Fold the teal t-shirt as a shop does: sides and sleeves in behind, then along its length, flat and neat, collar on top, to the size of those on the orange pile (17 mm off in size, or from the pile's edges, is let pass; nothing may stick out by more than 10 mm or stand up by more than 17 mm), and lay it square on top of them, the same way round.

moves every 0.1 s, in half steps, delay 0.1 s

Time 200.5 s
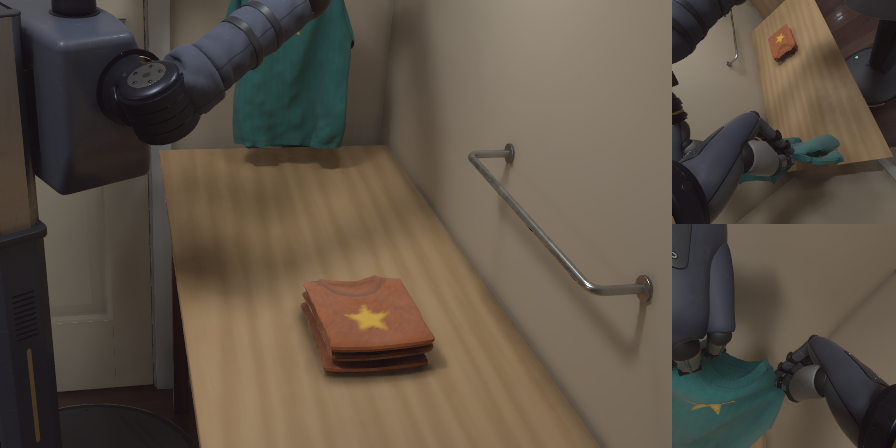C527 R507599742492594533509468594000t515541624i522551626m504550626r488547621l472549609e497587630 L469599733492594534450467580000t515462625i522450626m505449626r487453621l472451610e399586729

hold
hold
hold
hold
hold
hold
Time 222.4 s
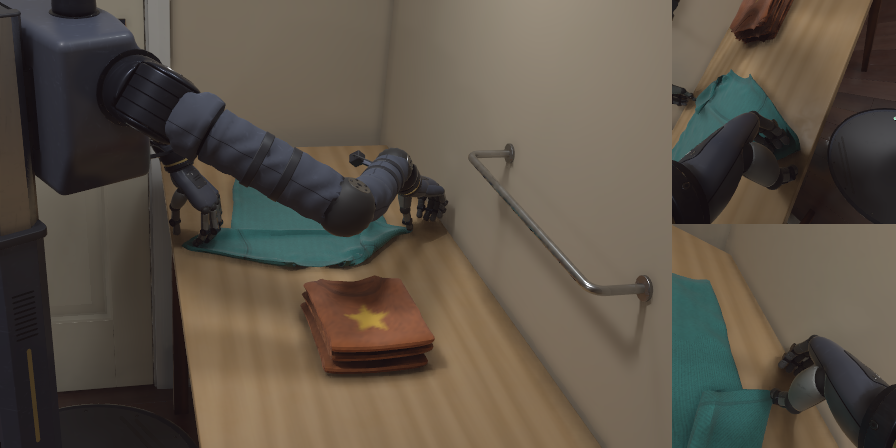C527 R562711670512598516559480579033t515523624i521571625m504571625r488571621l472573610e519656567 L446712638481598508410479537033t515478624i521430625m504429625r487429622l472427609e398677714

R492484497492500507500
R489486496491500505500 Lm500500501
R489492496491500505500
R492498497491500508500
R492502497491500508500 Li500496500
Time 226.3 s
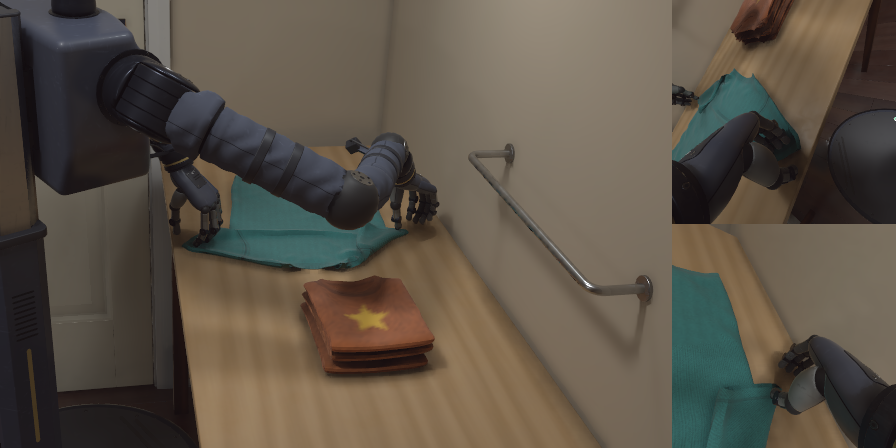C527 R555710666502600503564497577033t515522624i521571625m504571625r488571621l472573610e520654568 L446712638481598508410479537034t515478624i521429626m504429625r487429622l472427609e398677714

R497506497500502500500
hold
hold
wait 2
R501500502
R501504502
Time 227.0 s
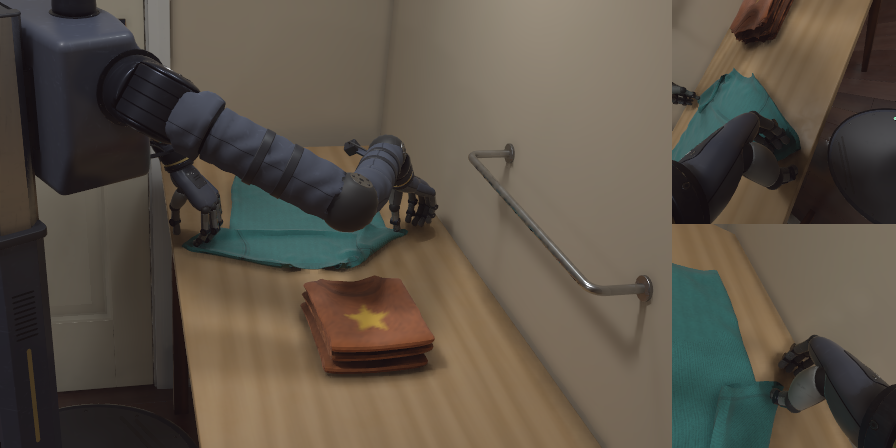C527 R555711665502600503565496576033t515522625i521571625m504571625r488571621l472573610e520654567 L446712638481598508410479537034t515478624i521429625m504429625r487429622l472427609e398677714

R501508502
R500510500
R500510500
R500510500 Li499500501
R500514500
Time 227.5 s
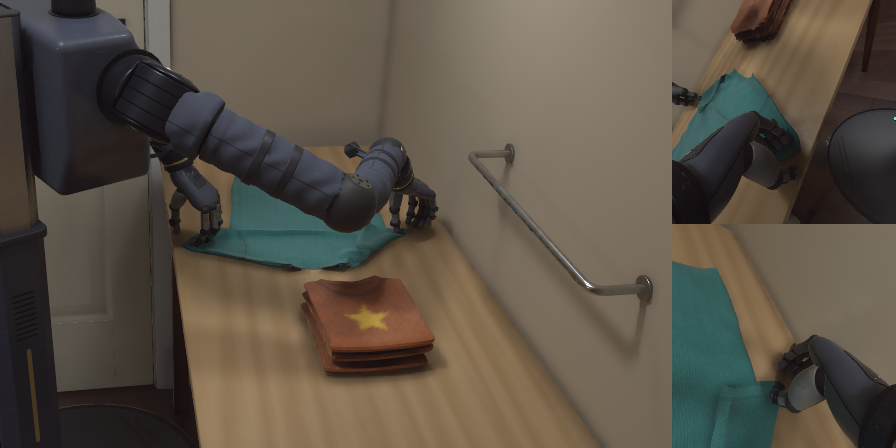C527 R555712666502600503565496576034t515522625i521571625m504571625r488571621l472573610e519655568 L446712638481598508410479537034t515478624i521429625m504429625r487429622l472427609e398677714

R500500500t500501499
hold
Li501500500
hold
hold
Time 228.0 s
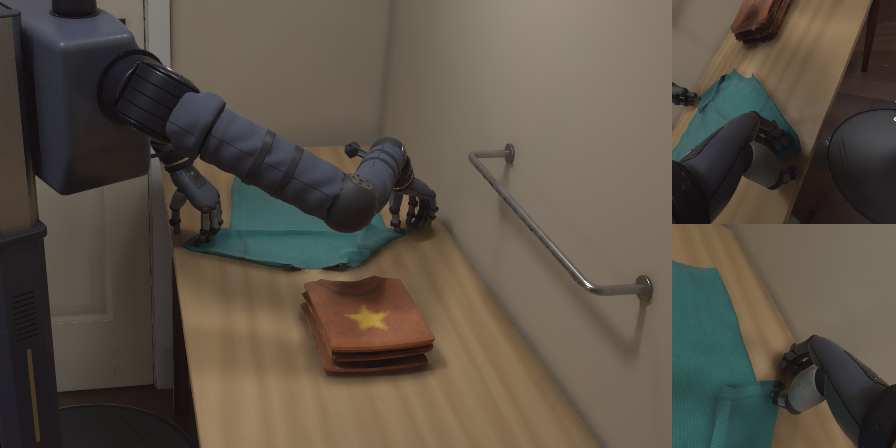C527 R555712666502600503565497576033t515523624i521571625m504571625r488571621l472573610e519655568 L446712638481598508410479537033t515478624i520430626m504429625r487429622l472427609e398677714

Rt501500501
R500502500 L500500500
R500504500 Li500499499
R500508500
hold
R497510500
hold
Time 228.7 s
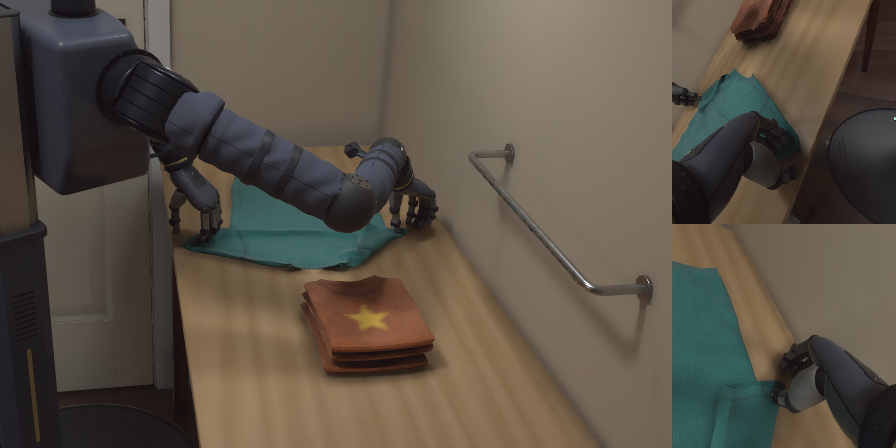C527 R555712666502600503565496576033t515523625i521571625m504571625r488571621l472573610e519655568 L446712638481598508410479537034t515478624i521429625m504429625r487429622l472427609e398677714

hold
R500510500 Li500500501
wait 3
R499510498t501505500i500495500m500495500r500496500l500496500
R497510497
R496510495t500505500i500495500m500495500r500496500l500496500
R496510495t501506500i500495500m500495500r500496500l500494500 Li500500499
R496510495t501505500i500495500m500495500r500496500l500494500
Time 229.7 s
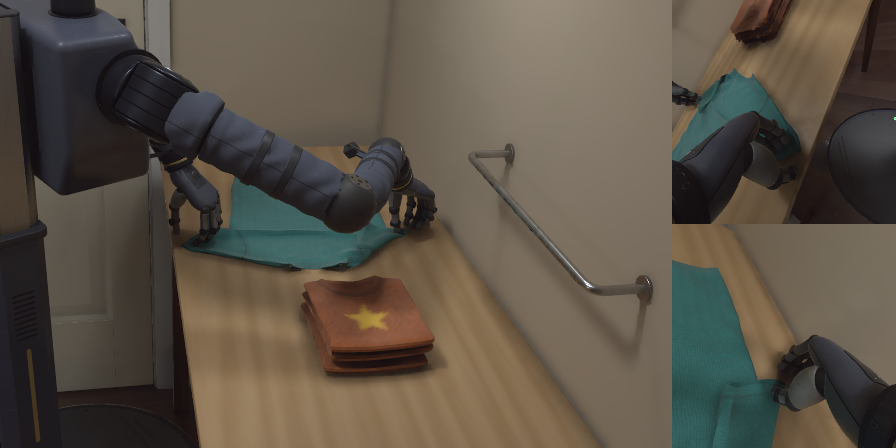C527 R555712665502600503565497576025t514526625i521566625m504566625r488567621l472569610e519655567 L446711638481598508410479537034t515478624i521429626m504429625r487429622l472427609e398677714

Rt501505500i500494500m500495500r500496500l500494500
R496510495t501505500i500494500m500495500r500496500l500493499
R496510495t501506500i500494500m500495500r500496500l500493500 Li500500501
R496510495t501506500i500494500m500495500r500496500l500494500
R496510495t501506500i500494500m500495500r500496500l501495500
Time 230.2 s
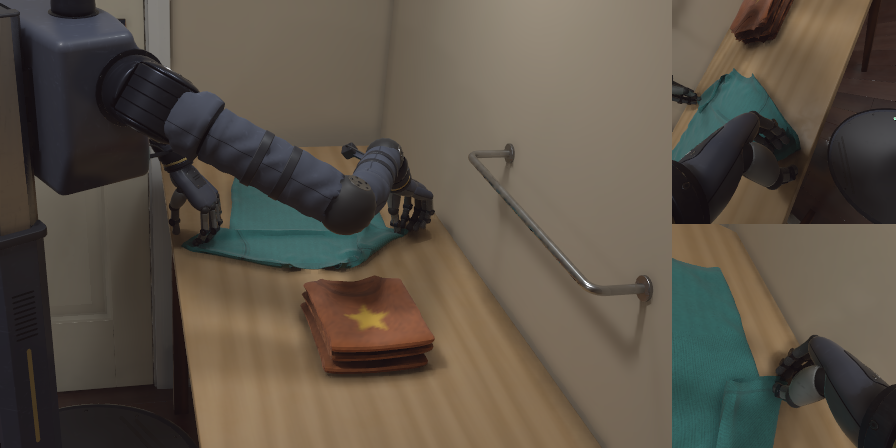C527 R554712664502600503565496576011t514532625i521558626m504559625r488561621l472559609e519655566 L446712638481598508410479537034t515478624i521429625m504429625r487429622l472427609e398677714

R496510495t501506500i500494500m500495500r500496500l501494500
R496510495t500506500i500494499m500495500r500496500l500494500
Rt500506500i500494499m500495500r500496500l500494500
R499510498t500507500m500495500r500496500
Rt501506499i500498499m500499499r500494500 Li500500499
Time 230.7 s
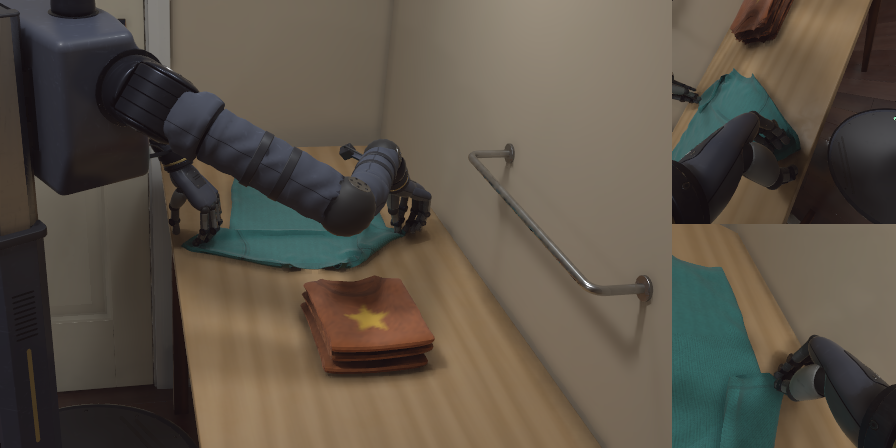C527 R553712663502600503565496576000t514539625i521550626m504551626r488555621l472551610e519655565 L446711638481598508410479537033t515478624i521429626m504429625r487429622l472427609e398677714

Rt503520492i499491496m500495497r500493500
R500510497t505537482i498483492m501490495
Rt508547471i497476487m501486493
Li500500501
R502508499m501486492
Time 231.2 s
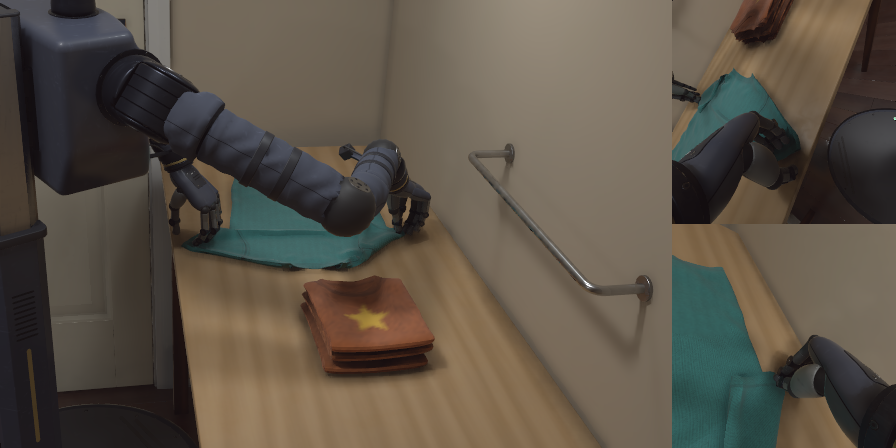C527 R553713663502600503565496576000t512543624i521546624m504550626r488547621l472549609e519655565 L446712638481598508410479537033t515478624i521429625m504429625r487429622l472427609e398677714

hold
hold
hold
hold
R502496499502502499500
R502490499503504497500 Li500500499
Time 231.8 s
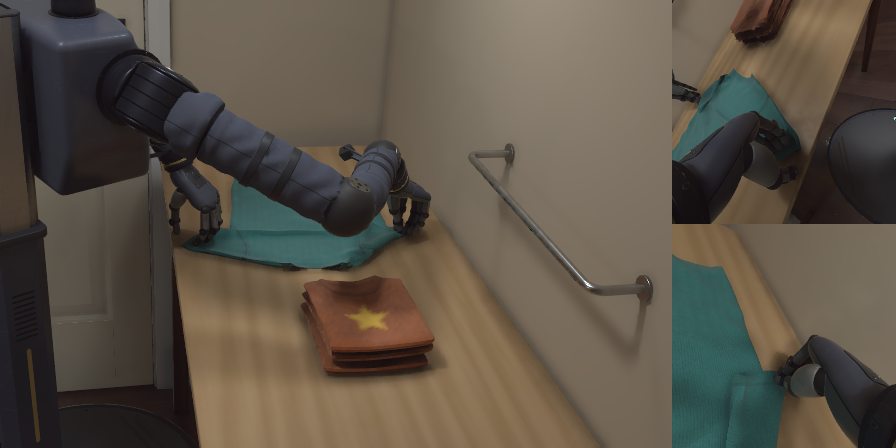C527 R553713663502600503565496576000t511545624i521544623m503551626r488547621l472549609e519655565 L446711638481598508410479537033t515478624i521430626m504429625r487429622l472427609e398677714

R503484497503506497500
R500478497505506496500i497480488
R500474494505506493500t510540474 Li500499500
R502474493505506493500
R505474493505506496500
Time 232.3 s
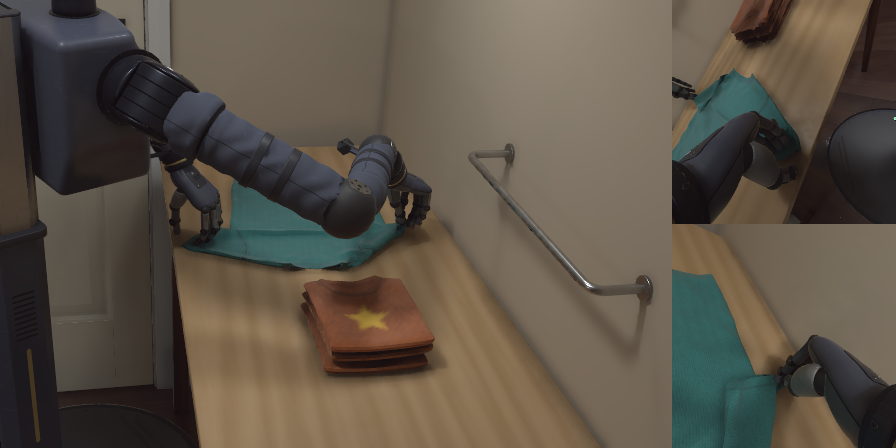C527 R553707662507600507569490572000t512548623i521544623m503552626r488547621l472549609e519655562 L446712638481598508410479537033t515478624i521429625m504429625r487429622l472427609e398677714

R505474490505506496500
R507476489506506495500
R508478488506506495500
R510480487505506493500
R508482488503506495500
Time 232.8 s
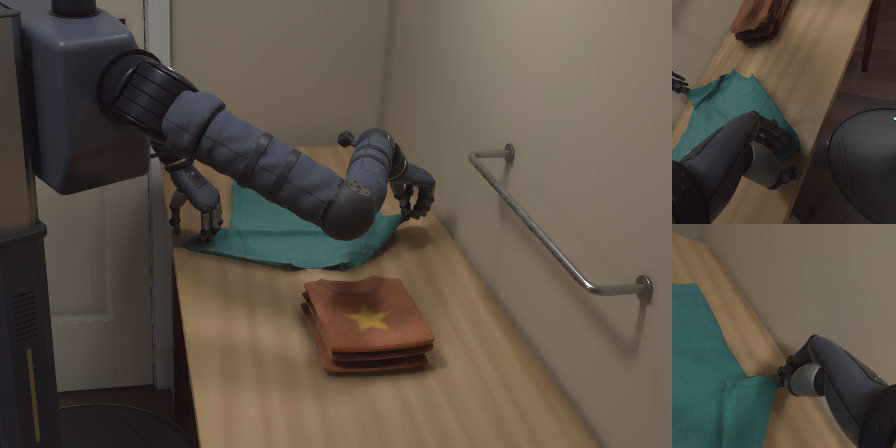C527 R555701659512599511572484567000t512548623i521544623m503552626r488547621l472549609e519653558 L446712638481598508410479537034t515478624i521429625m504429625r487429622l472427609e398677714

R508486488505504496500
R507490489503504497500
R505494493
R502498499
hold
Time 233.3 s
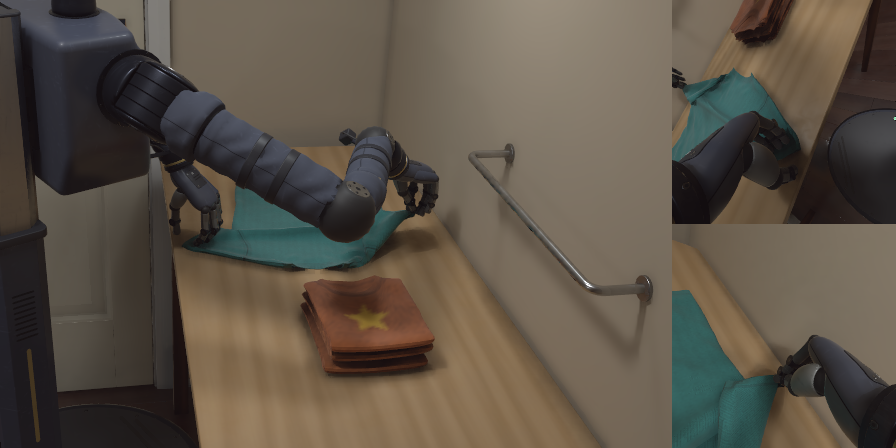C527 R557698657515598513574480565000t512548623i521544623m503552626r488547621l472549609e518652555 L446712638481598508410479537034t515478624i521429625m504429625r487429622l472427609e398677714

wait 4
L500498500
L503488500
L505480503
L510478512
L515482521499500498500
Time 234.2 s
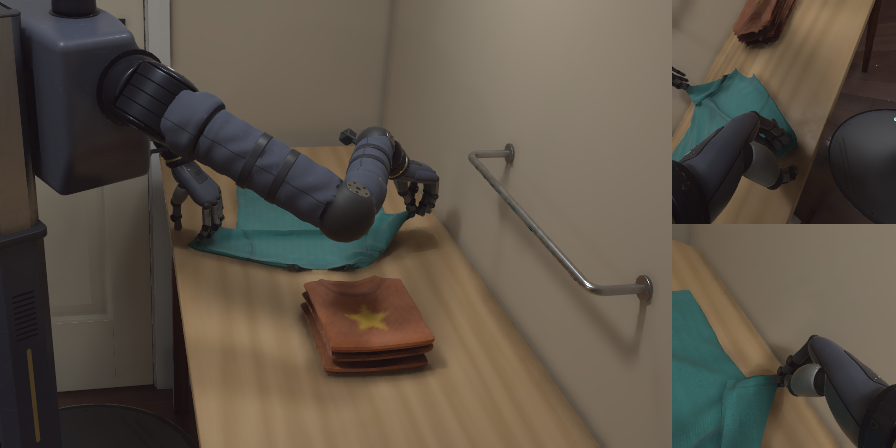C527 R557698657515598513574480565000t512548623i521544623m503552626r488547621l472549609e518652555 L447709638481598508410479537034t515478624i521429625m504429625r487429622l472427609e399677714

L519484528
L520484533499502498500
L523482536500502497500
L524480537499500496500
L527482540
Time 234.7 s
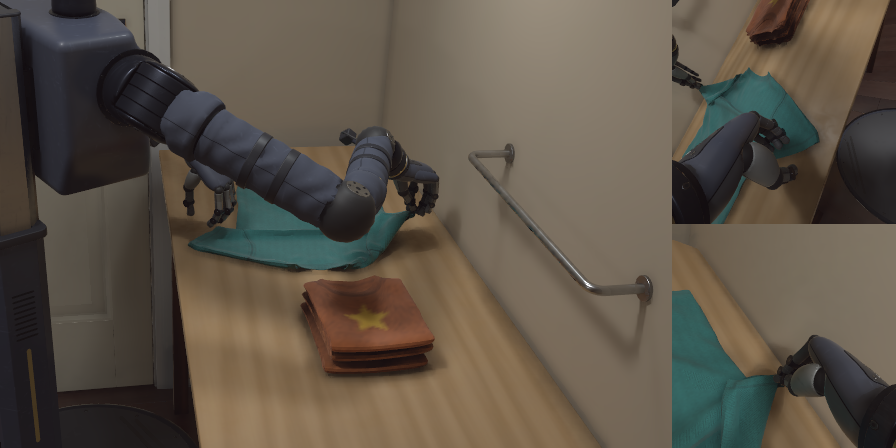C527 R557698657515598513574480565000t512548623i521544623m503552626r488547621l472549609e518652555 L452704647483598507410481538034t515478624i521429625m504429625r487429622l472427609e398672719

L529482543497502497500
L532482546
L535482547499502496500
L537484550
L539486551499500496500
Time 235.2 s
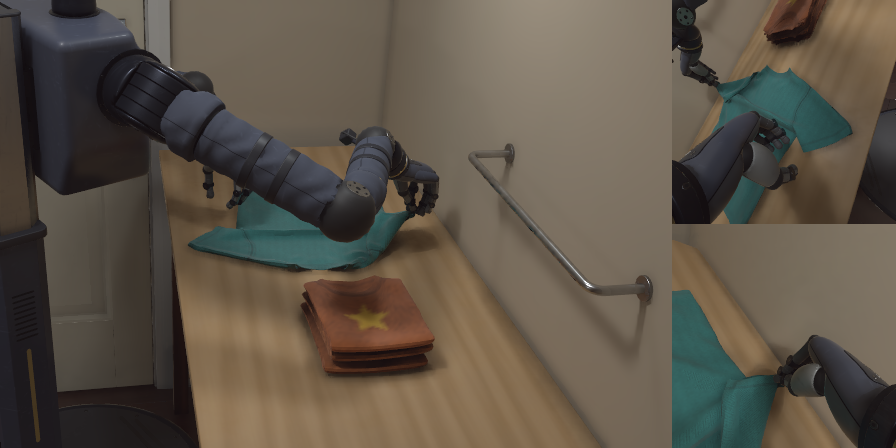C527 R557698657515598513574480565000t512548623i521544623m503552626r488547621l472549609e518652555 L461699658486599506410485540034t515478624i521429625m504429625r487429622l472427609e395666724

L541486551499500496500
L544488552499502496500
L546490553499502496500
L547492555
L548494556497500497500e505480509
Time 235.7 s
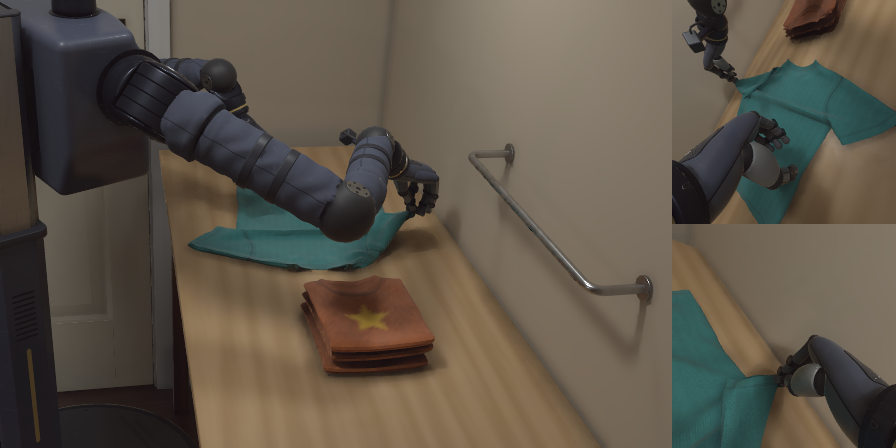C527 R557698657515598513574480565000t512548623i521544623m503552626r488547621l472549609e518652555 L473696673489599505410488541034t515478624i521429625m504429625r487429622l472427609e394661728

L550494555498502494500
L550498555
L551500554499502496500
L554502554
L553504552499500496500
